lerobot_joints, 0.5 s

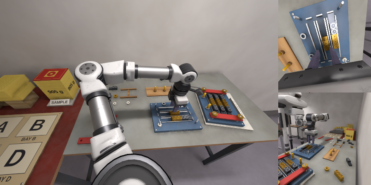R joints -24 104 87 120 77 85 -1, 570 -254 82, 0 -1 -100, -100 9 0, 33. Torso joints 609. Base. Camera 250 -13 552, 70 -10 -71, -15 -99 0
{"j1.pos": -23.8, "j2.pos": 103.5, "j3.pos": 87.1, "j4.pos": 120.1, "j5.pos": 76.9, "j6.pos": 85.3, "j7.pos": -0.8, "grip.pos": 30, "t1.pos": 608.5, "forward.pos": 0.0, "left.pos": 0.0, "turn_left.pos": 0.0}

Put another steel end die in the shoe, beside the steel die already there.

{"j1.pos": -40.2, "j2.pos": 101.3, "j3.pos": 84.5, "j4.pos": 115.3, "j5.pos": 77.5, "j6.pos": 89.9, "j7.pos": 23.0, "grip.pos": 31, "t1.pos": 608.0, "forward.pos": -0.2, "left.pos": 0.1, "turn_left.pos": 0.0}
